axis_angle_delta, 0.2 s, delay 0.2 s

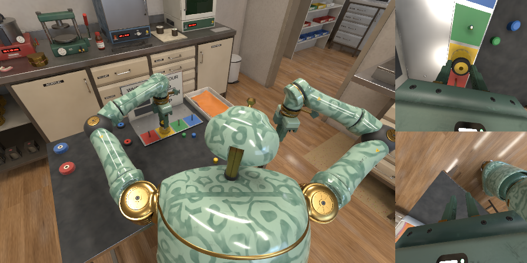R 442 -254 130, 0 0 -100, -100 0 0, 22. L 597 237 70, -1 1 -100, -85 -53 0, 42. Base. Camera -129 101 691, 73 -3 -68, -2 -100 2

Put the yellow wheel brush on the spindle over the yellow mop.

right position: 0.0 0.0 0.0
left position: 0.0 0.0 -0.8; gripper: 3.8
base: 0.0 0.0 0.0
